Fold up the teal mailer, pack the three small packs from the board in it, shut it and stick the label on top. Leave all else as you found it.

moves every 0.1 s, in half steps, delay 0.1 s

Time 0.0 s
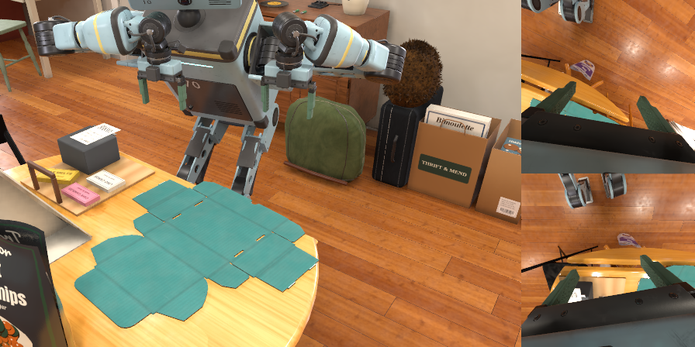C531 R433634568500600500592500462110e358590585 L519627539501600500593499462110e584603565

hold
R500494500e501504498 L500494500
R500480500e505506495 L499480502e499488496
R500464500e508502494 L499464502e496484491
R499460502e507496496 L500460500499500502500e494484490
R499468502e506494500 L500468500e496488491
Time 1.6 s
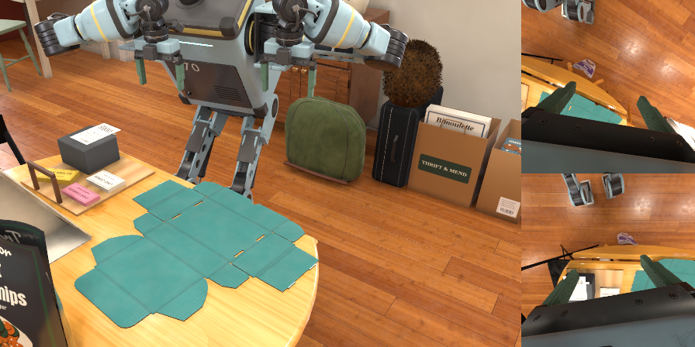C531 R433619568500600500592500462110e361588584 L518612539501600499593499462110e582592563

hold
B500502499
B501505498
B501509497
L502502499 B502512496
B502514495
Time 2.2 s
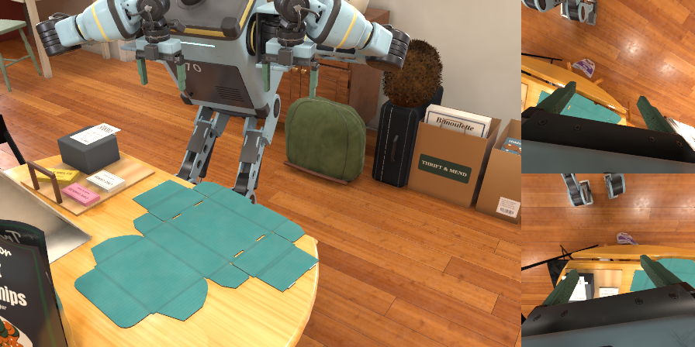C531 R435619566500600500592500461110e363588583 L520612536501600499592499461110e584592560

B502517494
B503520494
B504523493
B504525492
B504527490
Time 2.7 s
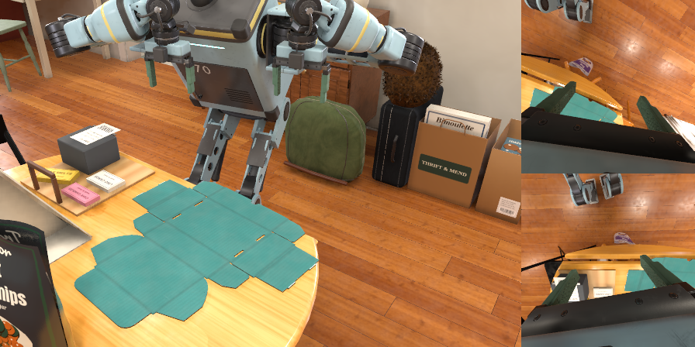C531 R443619560500600500591500458110e371588580 L528612528501600499591499459110e592592551

B504529490
B504531489
B505533489
B506535488
B506536488
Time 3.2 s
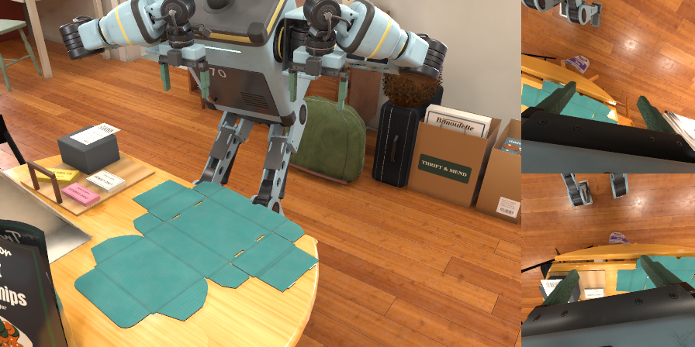C531 R453619553500600499589500455110e383588575 L537612517501600499589499455110e602592536

L500500500 B505537487
B505538487
B506539487
B506539487
B506539486
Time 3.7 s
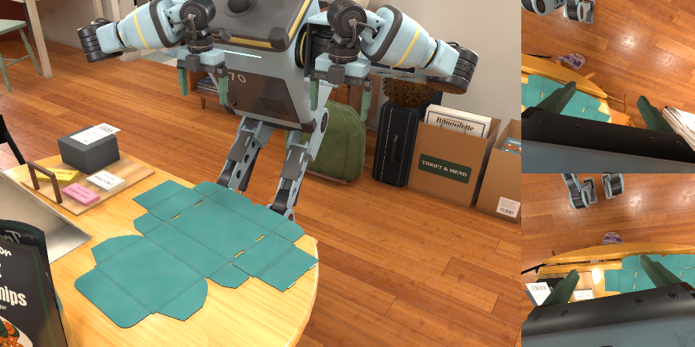C531 R467619542500600500587500450110e397588567 L548612503501600499587499451110e614592519

B506540486
B506539487
B506538487
B506538487
B506537487
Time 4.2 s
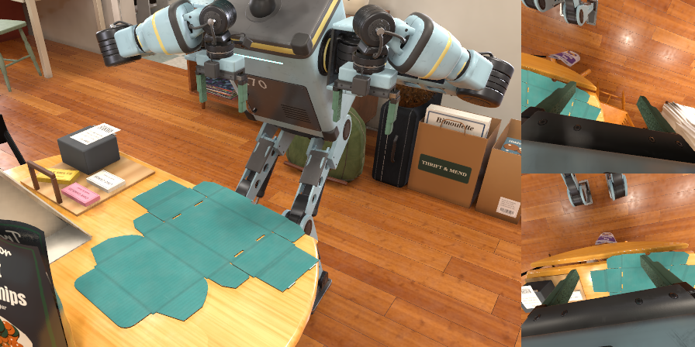C531 R479619531500600500584500446110e411588560 L558612487501600499584499447110e625592500

B505535488
B505534488
B505533489
B504531490
B504528490
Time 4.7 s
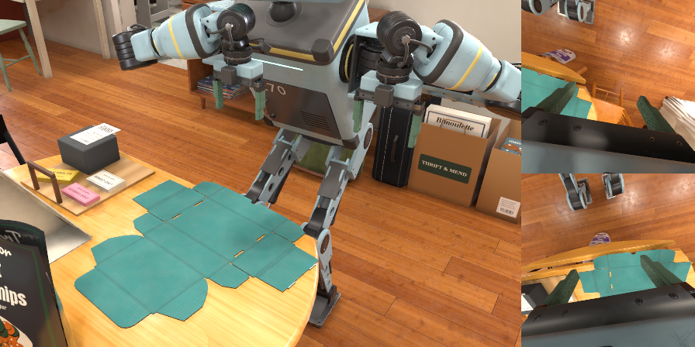C531 R490619520500600500582500442110e423588552 L567612473501600499582499443110e634592483

B504526491
B504524492
B503521493
B503519494
B502516494
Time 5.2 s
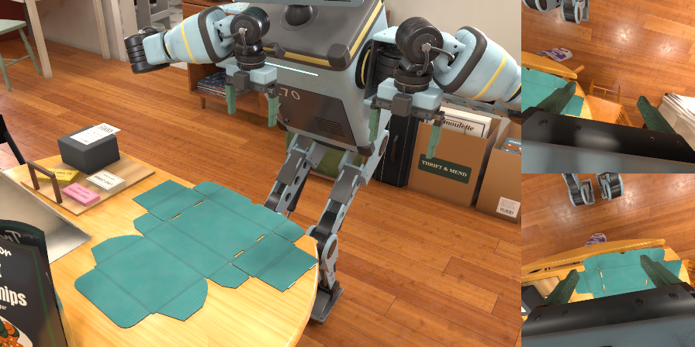C531 R496619513500600500580500440110e431588547 L572612464501600499580499440110e640592471

B502513495
B501510497
B501507498
B501504498
hold
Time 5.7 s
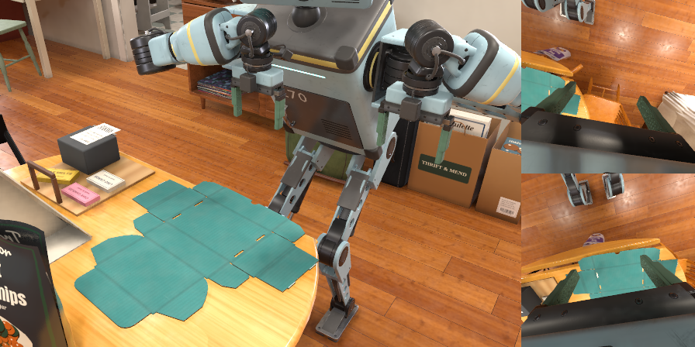C531 R499619510500600500579500439110e434588545 L574612460501600499580499439110e642592467

hold
hold
hold
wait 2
L498500499
L495502497499500502500
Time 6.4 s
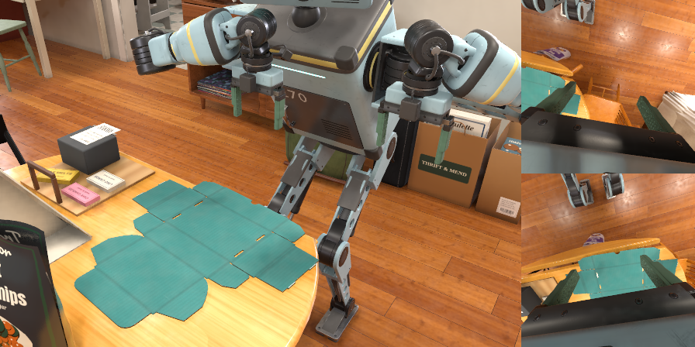C531 R499619510500600500579500439110e434588545 L574612460501600499580499439110e642592466

L489504493497502503500
L483504487495502505500
L476506483492502508500
L468508479491504510500
L461508475488504513500
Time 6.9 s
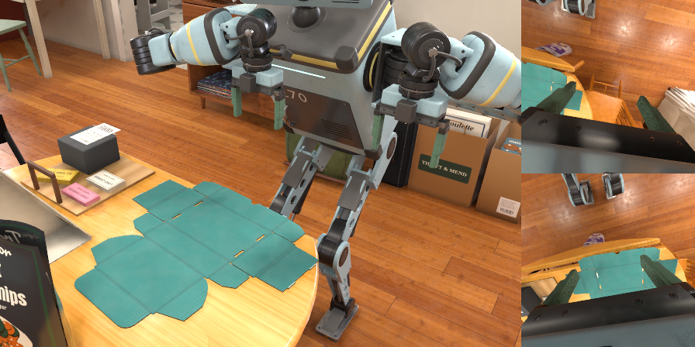C531 R499619510500600500579500439110e434588545 L570614456496600494579500438110e640592465

L456508470486506515500
Re500498500 L452508464483508516500e491496494
L444506460481510518500e489496495
L439504457476512519500e486498490
L435502456474514520500e485502488
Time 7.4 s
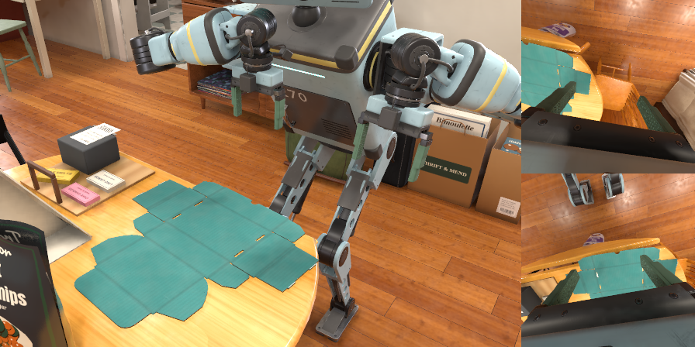C531 R499619510500600500579500439110e434588545 L556616447481596480574500432110e637592463

L429500454472516519500e485502488
L426496453468518520500e483500487
L421490454463522521500e483498487
L416486457461526523500e480498489
L413480460457530522500e478500488
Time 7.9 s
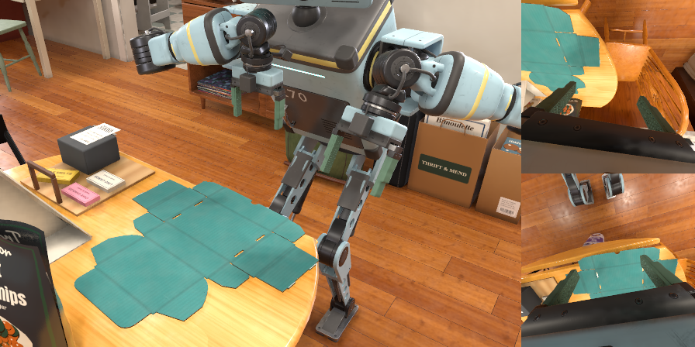C531 R499619510500600500579500439110e434588545 L537615434460582459561490421110e631592459

L411476468454534519500e479500486
L411472478452536518500e474500487
L409468490448540517500e474500487
L408466504444544516500e474500487
L408468521442548516500e474502487
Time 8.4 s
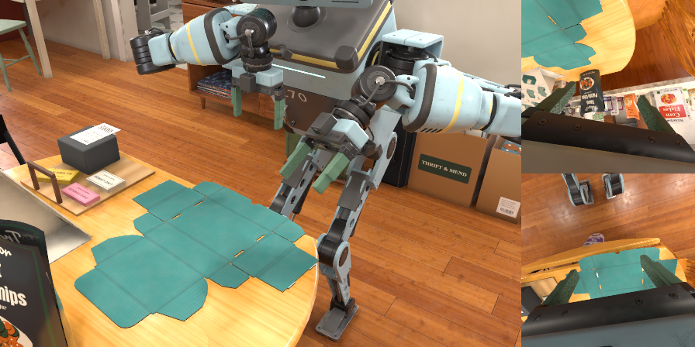C531 R499619510500600500579500439110e434588545 L512608427433552447536460415110e624592455

L411470538441552513500e470502488
L417474556439554511500e470500488
L421480572437556512500e470500488
L425484586435558512500e466502487
L434484592435558512500e460508487
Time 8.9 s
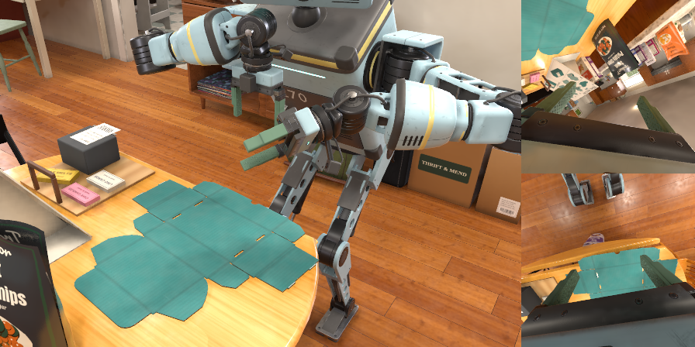C531 R499619510500600500579500439110e434588545 L489601441407519468504419441110e615592451

L441484596434558514500e458514487
L449486598434556516500e454518488
L456488596435554518500e449524489
L463492594435552520500
L470506589437548520500
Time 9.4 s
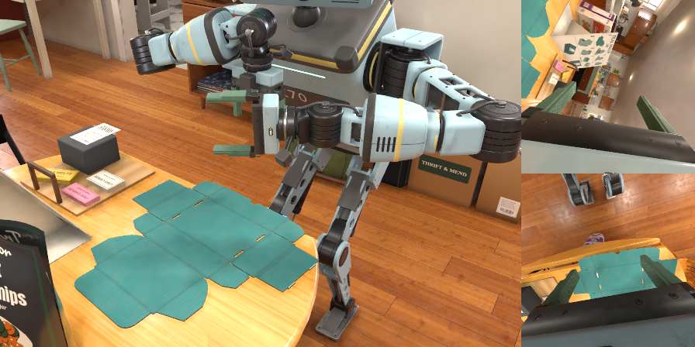C531 R499619510500600499579500439110e434588545 L473597467401501515499400501110e602597448

L478516583439544521500e450540495
L484530576439544519500e451546497
L490544570438542515500e454544500
L497552565439540513500e456534503
L506562564440542509500e458526503
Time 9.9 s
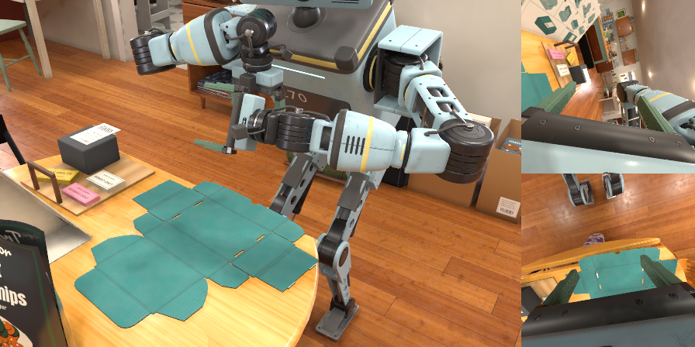C531 R499619510500600500579500439110e434588545 L468605488415508552525419553110e589607447

L516568558441544503500e460518504
L525570548443542497500e464506503
L534570536444538491500e473494501
L539570523446536486500e477490500
L543566509449534482500e477484500
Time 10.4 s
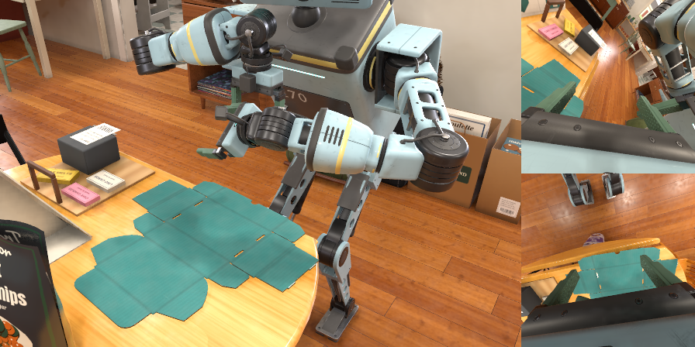C531 R499619510500600500579500439110e434588545 L474624501440544567549453574110e580609448

L543560495451530481500e480474499
L544554483452526479500e482472499
L543548472452522479500e484472500
L540540465454518479500e485470500
L539532461458516479500e485470500
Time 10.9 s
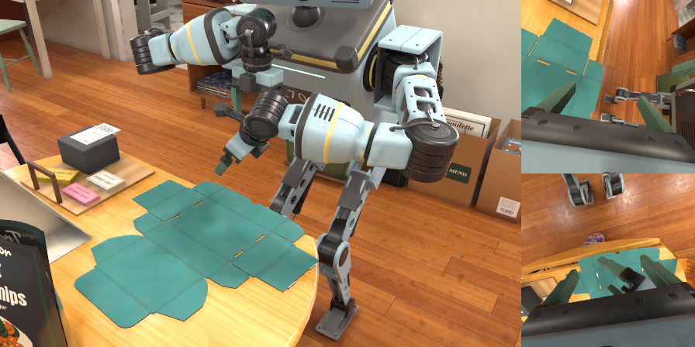C531 R499619510500600500579500439110e434588545 L485639498468580550561477576110e576602448

L538524456460514479500e487470501
L535518453461510481500
L533512455465508483500
L530506456469506484500
L528500458471504484500
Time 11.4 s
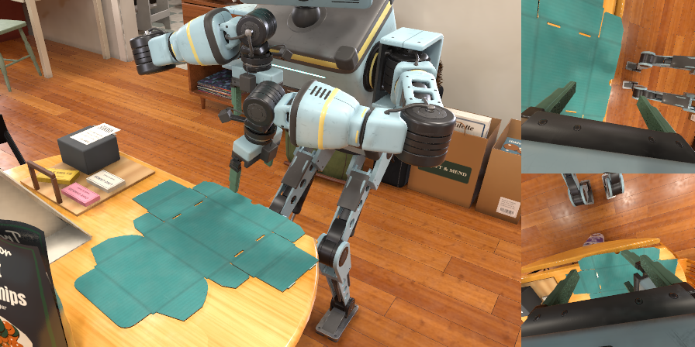C531 R499619510500600500579500439110e434588545 L495644486488597521566492575110e574594448

L524498463474502487500
L520496470480500489500
L517496476486500492500
L513498483489500493500
L507498489493500496500
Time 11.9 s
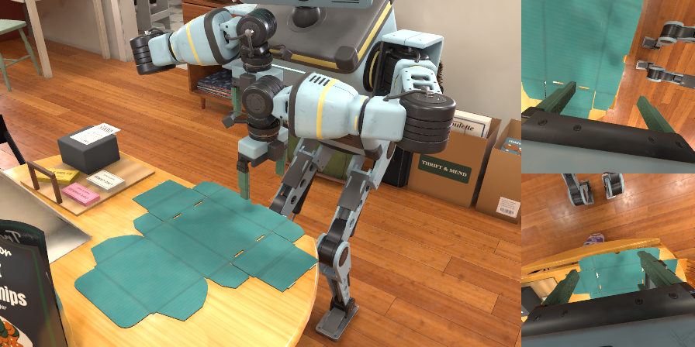C531 R499619510500600500579500439110e434588545 L501643477499600502566499575110e573589448

hold
hold
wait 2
R504502499500498500500
R509504498498496499500
R513508497496494499500e502494499
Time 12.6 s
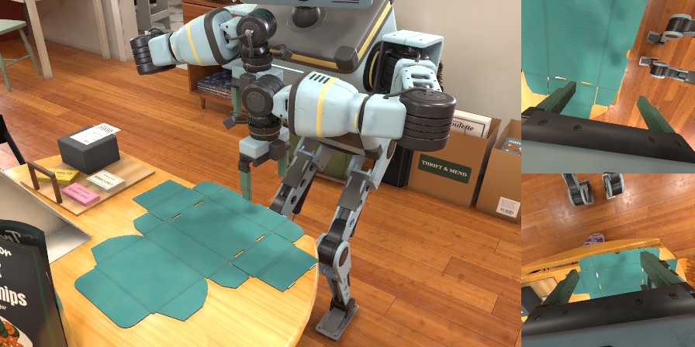C531 R499620510500600499580499440110e434589544 L502643477500600500566500575110e573589449

R518512496494492498500e502494499
R522514495494490498500e505490497
R528516497495486497500e507488496
R532520496492484498500e505492495
R536524497490482497500e510492494 Le500494500
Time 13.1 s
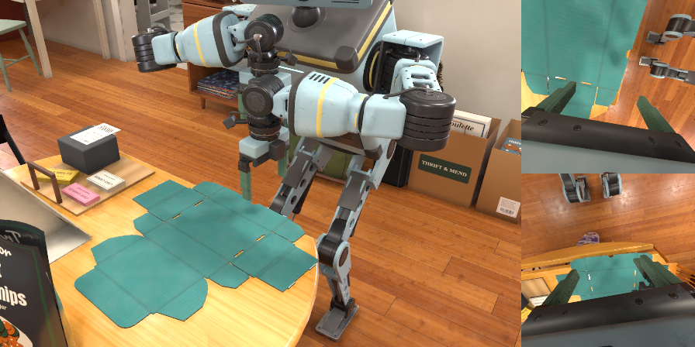C531 R505623509502600494585495448110e436586543 L502643477500600500566500575110e573589448

R538526498491478495500e510490494
R542528499489476495500e510488494
R546532500489472495500e512486493
R548532500487470494500e510484494
R548532498484468492500e512486495
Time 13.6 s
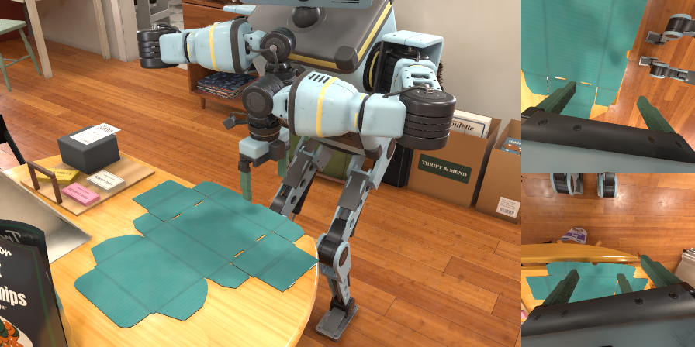C531 R517631509508599486595488470110e439582541 L502643477500600500566500575110e573588449

R549530494480466490500e507492496
R549520486476462488500e502494499
R552506475469458484500e496504501
R551488464458458479500e490510506
R547470455450460476500e481520509 Le500502500
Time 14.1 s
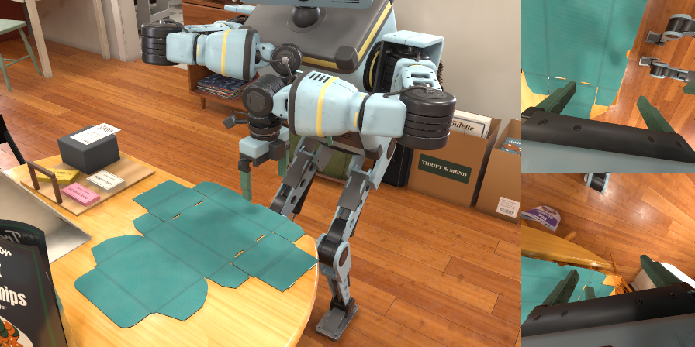C531 R531636505528591470596473509110e440582541 L502643477500600500566500575110e573588449

R542452449446460477500e478526513
R536436450441464480500
R529424454437464481500
R524418463434464484500
R518414472431466488500 L500500500
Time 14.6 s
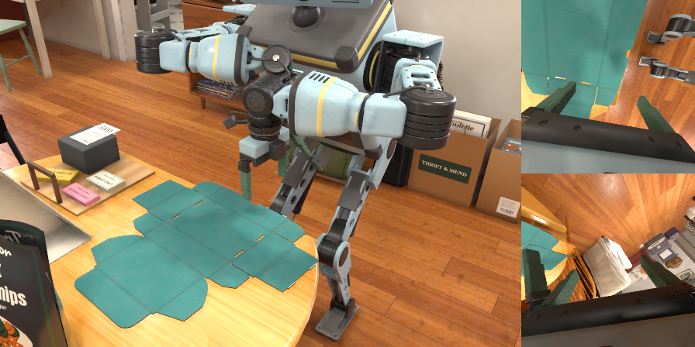C531 R541620493559558445578475557110e433589545 L502643477500600500566500575110e573588449

R512412485428468491500
R507410496424470496500
R502410509421474500500e473530524
R495414517421476502500e474526526
R491418527424478505500e476520527
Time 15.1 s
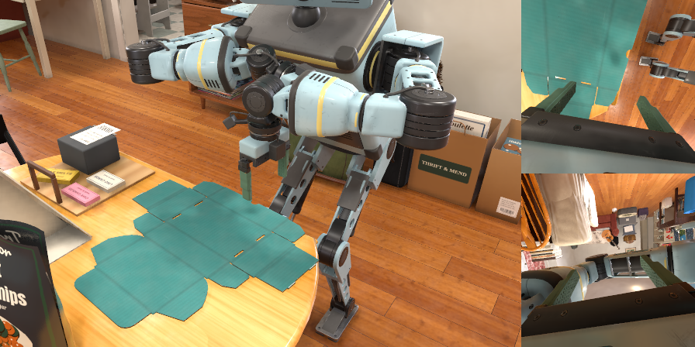C531 R544596492579513440557522579110e427597551 L502643477500600500566500575110e573588449

R486424536425482509500e476510529
R484434543428484514500e478500529
R485442548431484517500e478496529
R487454550432484521500e478492529
R488470553433484526500e478492529
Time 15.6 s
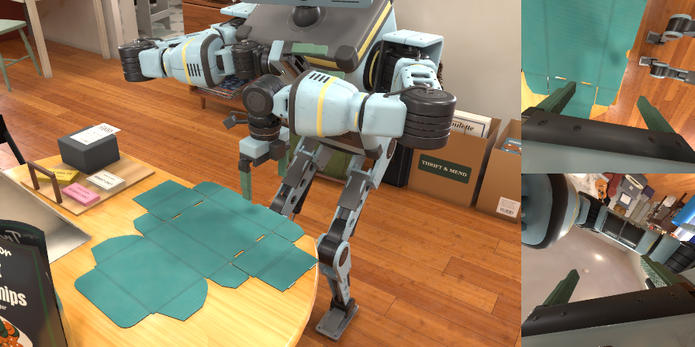C531 R540578503589486456538575553110e420596559 L502643477500600500566500575110e573588449

R488484553437486529500
R487496548439488534500
R484508543442490538500e481486532
R482520537446492539500
R478530527447496542500e483488533
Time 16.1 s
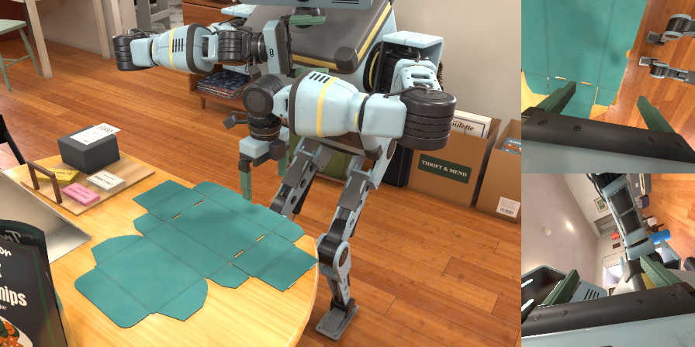C531 R536577516596495474506600503110e415593567 L502643477500600500566500575110e573588449

R474536520449498544500e485484533
R468542510452498547500e485488531
R463546500456500548500e488492528
R459552491458502549500e489496526
R454560486461504552500e489494526
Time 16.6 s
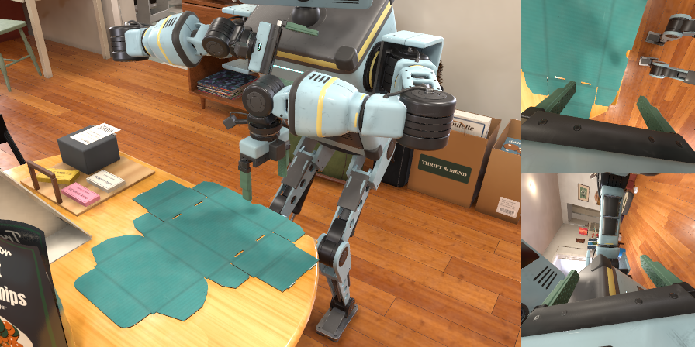C531 R527589519593524471466584458110e411590576 L502643476500600500566500575110e573588449

R449570480465504553500e489496524
R442576478469502554500e492496523
R438580477473500555500e493504517
R435584479477498556500e494506513
R433582480481498555500e495506511
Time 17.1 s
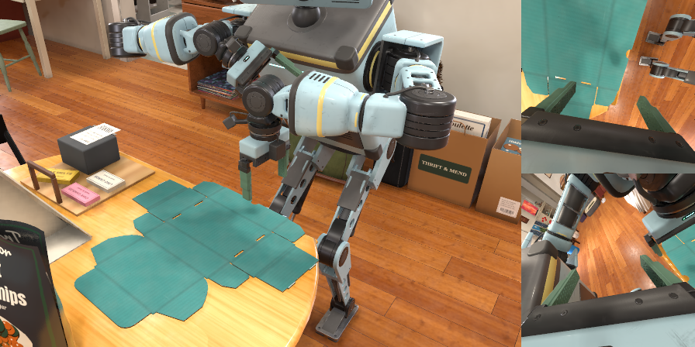C531 R512609513573554458433541438110e409591581 L502643477500600500566500575110e573588449

R430578483484496554500
R431572488487496550500
R434562491490496547500e498504508
R438554492493496544500e497510505
R440548492494496540500
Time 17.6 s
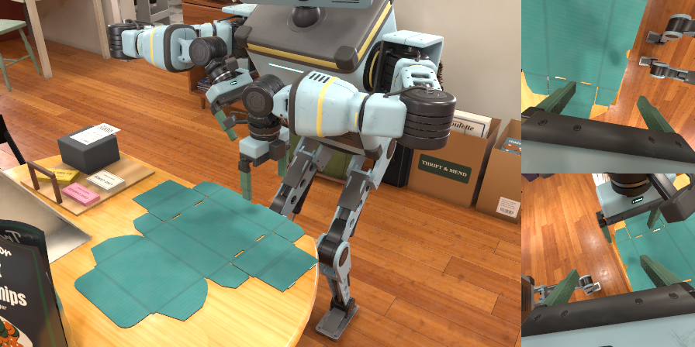C531 R493628509544576451427498432110e408592584 L502643477500600500566500575110e573588449

R443540495495496536500
R451534499496498532500
R457528499497498528500
R463522498498498524500e499506502
R469516500499498520500e499506502
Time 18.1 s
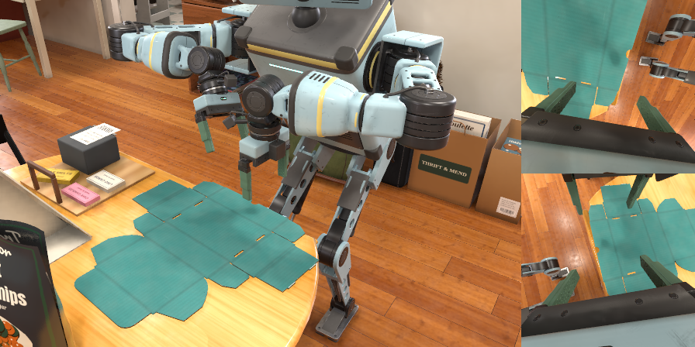C531 R479637508521583448434473430110e408593586 L502643477500600500566500575110e573588449

R475512500500498515500e499504502
R482510499499500510500
R490506499500500506500
hold
hold
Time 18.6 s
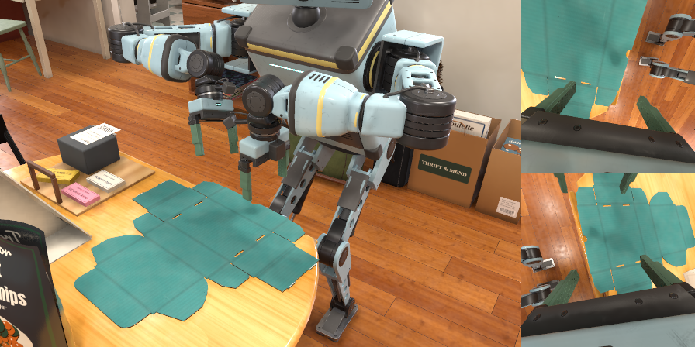C531 R474640508513585448438466429110e408593586 L502643477500600500566500575110e573588449

R500504500500500500481 L500512500500500500484
R500508500500500500461 L502528501500500500480
R500510500 L502550501
R500510500498500499463 L499560502
R500512500 L499542502
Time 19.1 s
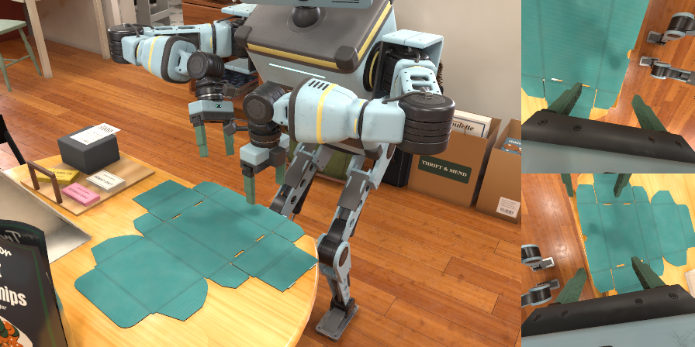C531 R474642508513585448438466429067e408595586 L502651477500600500566500575090e573593448

R499518502500500500484
R500538500
R500554500
R500538500
hold
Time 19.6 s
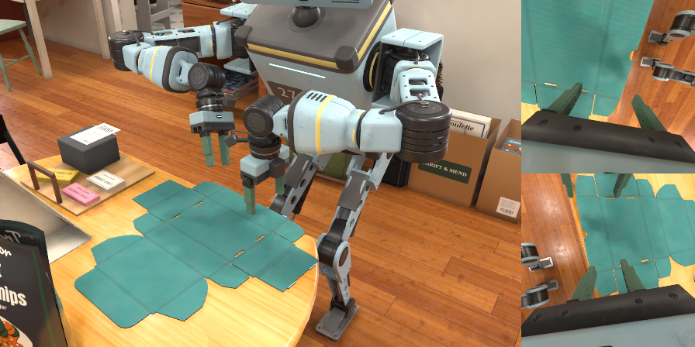C531 R474651508513584448438466429044e408601586 L502654477500600500566500575090e573594448

R500500500
R500500500
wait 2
L498536506497500503500
L497568512495500505500
L497562510
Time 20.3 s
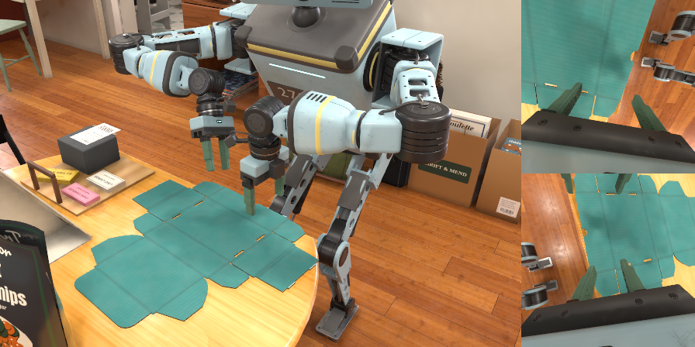C531 R474651508513584448438466429044e408601586 L502660477499600498566502575090e572598448

L499538504497500503500e500514500
L499528502e500508500
L500522500
L500518500
L500516500503500497481
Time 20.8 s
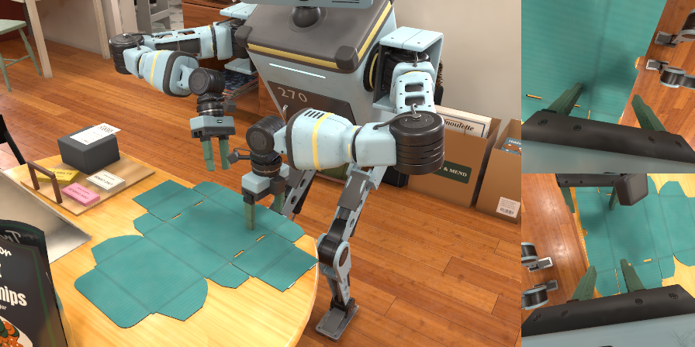C531 R475651508513584448438466429044e408601586 L501667478496600495566507575090e572601449

L502516501
hold
hold
L503516503506500493494
L503514503511500490500
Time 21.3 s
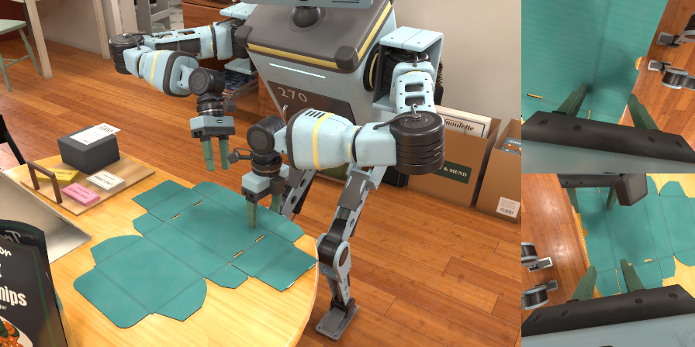C531 R475651508513584448438466429044e408601586 L501667478495600495566507575071e572600449

R499502498499500502500 L502512501516500486494
R504504501495502509500 L502508501524500479500
R508508502492502514500 L500506500528500474500
R510510501489502518500 L501504498530500473500
R512510503487504519497e511508468 L501502498531500471496
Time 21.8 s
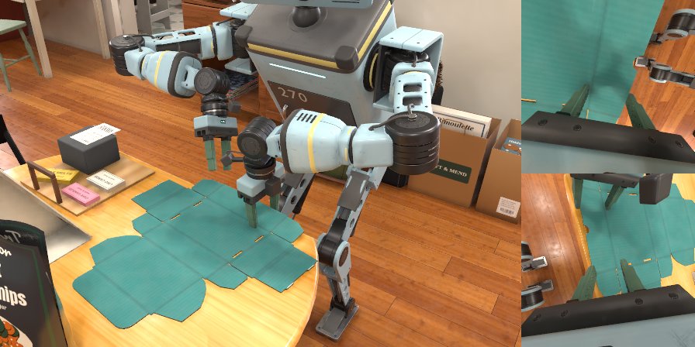C531 R476652509506582444440458432044e409603582 L501665478509599510565486574066e568601449

R512510503487504519500 L499502498530500473500
R510508501489502518500 L499502498530500473500
R506506500495502511500 L497502495530500473496
R501506498497502505500 L495502495530500473500
R494518482492500508500 L495504495529500475496e453518521
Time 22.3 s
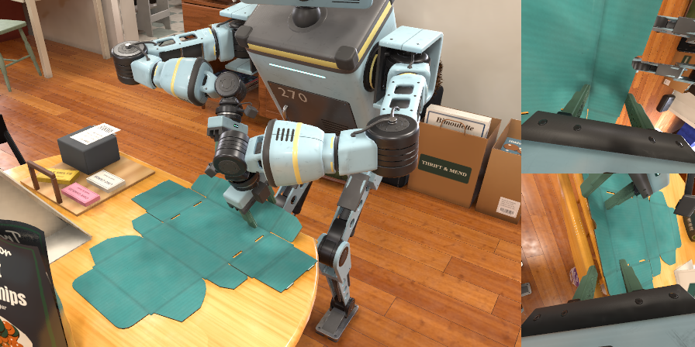C531 R478654509493576436445443438041e411605576 L500662477531589535559454566063e558605453

R491534464484500514491 L495506495527500476500
R490538458486500513500 L497510495517500484500e471508515
R491536463492500508487 L499512498
R492532467
R494530469
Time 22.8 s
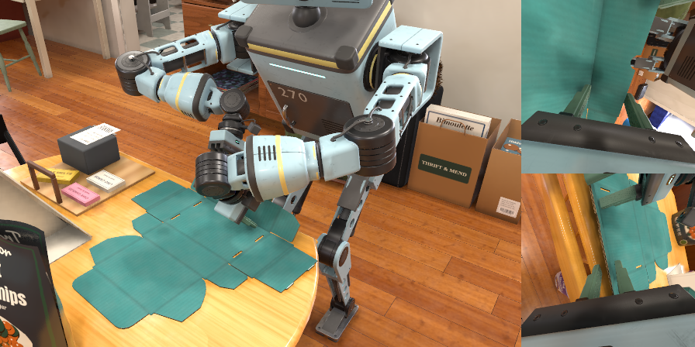C531 R477662501487569429451433444019e414613572 L500661476542578547552437558061e552605456

R495518480
hold
hold
R497506495500500500481 L499514498501500498516
hold
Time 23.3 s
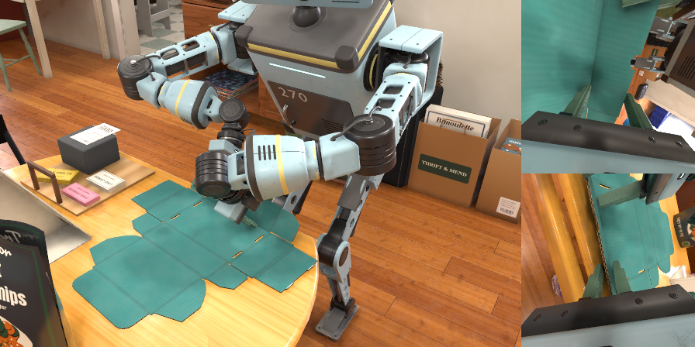C531 R476665498487569429451433445012e415614571 L500661476542578547552437558062e552605456

hold
hold
hold
hold
L499510496500498500507
L498500493499498502505
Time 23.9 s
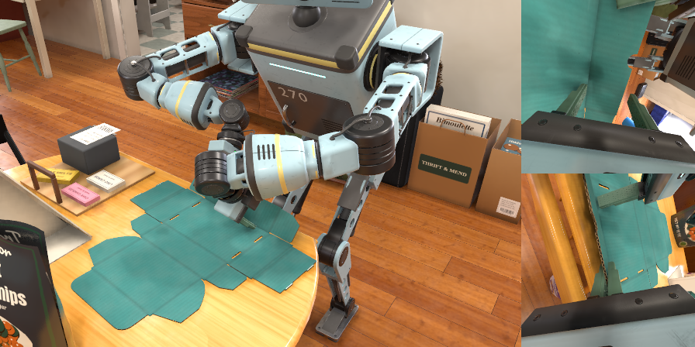C531 R476664497485567428451431446002e415614571 L500660477542577547551436558074e552605456

L487482478496498507500e503468497
R501506502505498495500 L481462464493498513500e505452495
R501504502514498487500 L491458464489498520496e531456485
R500504500522498479500e490470508 L506472470485496527493e556464478
R499502498525498476500 L511480474484494531500
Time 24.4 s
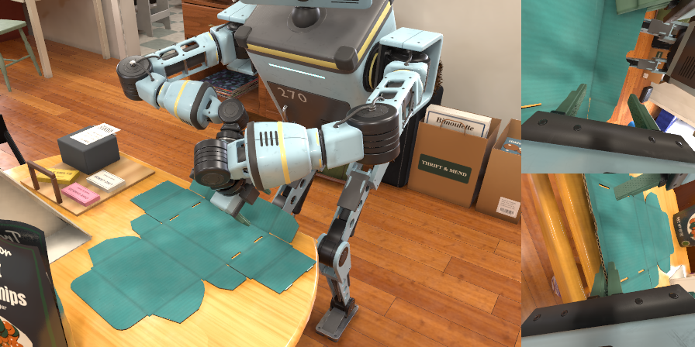C531 R476664497489572432448437442002e414611571 L498653470532585543557447563071e558596452

R499502498525500476500 L513482474483496533496
R499502498525500476500 L513482474484496531500
R499502498525500476500 L511482474484494531496
R499502498525500476500 L514484473484494531500
R499500498525500476500 L518486470485494531496
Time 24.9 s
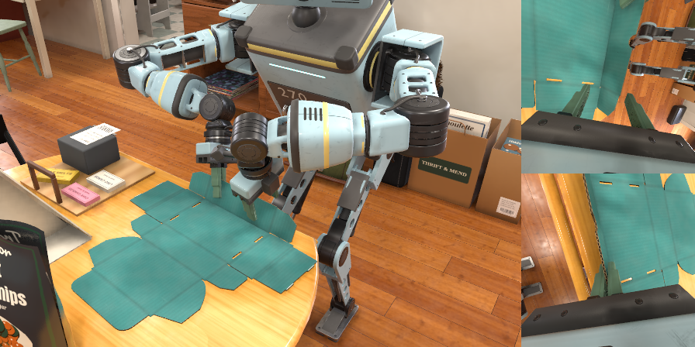C531 R475664496505586450439463430002e413605573 L501648463504596528565476572063e578591448

R499500498523500475500e501486498 L527490462488492530500
R499500496523500475500 L533494455488488530497
R497498489523500477500 L538498450489486532500
R495498480518500480500 L537500454490488528500e594508511
R490498468509492488500 L524500471493492517500
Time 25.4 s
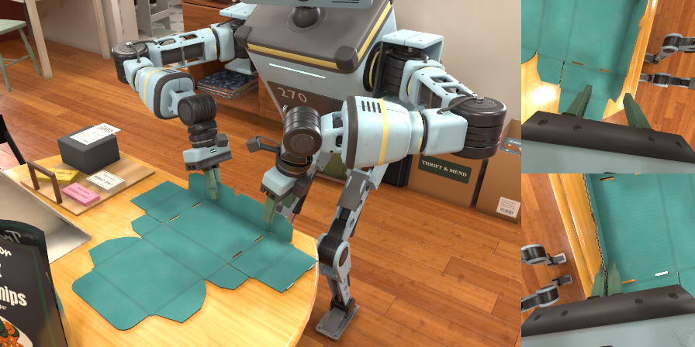C531 R474663494523593470434491425002e413603571 L510645452473595515561504579056e603593448

R484498467503486495500 L507500489
R487500478501490498500
hold
hold
R500500500
